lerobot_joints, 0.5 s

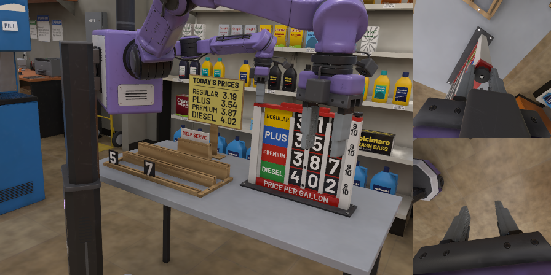R joints 5 129 123 63 -4 -90 130, 232 -777 391, 0 0 -100, 30 -95 0, 47. L joints 95 -1 94 62 -48 -117 -114, 540 -68 347, 0 0 -100, 59 81 0, 29. Torso joints 820. Base. Camera -195 -1253 558, 39 88 -26, 92 -39 4
{"right_j1.pos": 4.9, "right_j2.pos": 129.1, "right_j3.pos": 122.6, "right_j4.pos": 62.8, "right_j5.pos": -3.7, "right_j6.pos": -89.8, "right_j7.pos": 130.3, "right_grip.pos": 50, "left_j1.pos": 94.9, "left_j2.pos": -0.5, "left_j3.pos": 93.7, "left_j4.pos": 61.6, "left_j5.pos": -48.0, "left_j6.pos": -117.4, "left_j7.pos": -114.1, "left_grip.pos": 31, "t1.pos": 820.2, "forward.pos": 0.0, "left.pos": 0.0, "turn_left.pos": 0.0}

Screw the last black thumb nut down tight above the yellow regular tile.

{"right_j1.pos": 5.0, "right_j2.pos": 129.2, "right_j3.pos": 122.4, "right_j4.pos": 63.1, "right_j5.pos": -3.8, "right_j6.pos": -89.6, "right_j7.pos": 130.2, "right_grip.pos": 50, "left_j1.pos": 88.6, "left_j2.pos": -1.2, "left_j3.pos": 103.1, "left_j4.pos": 61.9, "left_j5.pos": -53.3, "left_j6.pos": -125.8, "left_j7.pos": -163.4, "left_grip.pos": 20, "t1.pos": 820.7, "forward.pos": 0.0, "left.pos": 0.0, "turn_left.pos": 0.0}
